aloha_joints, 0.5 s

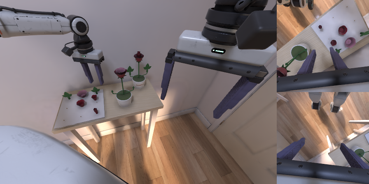R joints 114 13 -82 94 -66 100 -95, 372 0 300, 0 0 -100, 0 100 0, 128. L joints -39 116 34 94 109 -81 33, 442 443 170, -1 0 -100, -26 97 0, 50. Torso joints 355. Base. Camera 143 37 520, 64 33 -69, 45 -89 0
[-0.689, 2.022, 0.586, 1.638, 1.910, -1.407, 0.574, 0.39, 1.981, 0.226, -1.435, 1.648, -1.148, 1.753, -1.652, 1.00, 0.355, 0.000, 0.000, 0.000]

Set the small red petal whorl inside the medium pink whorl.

[-0.868, 1.948, 0.505, 1.579, 1.824, -1.180, 0.467, 0.36, 1.981, 0.226, -1.435, 1.648, -1.147, 1.753, -1.652, 1.00, 0.355, 0.000, 0.000, 0.000]
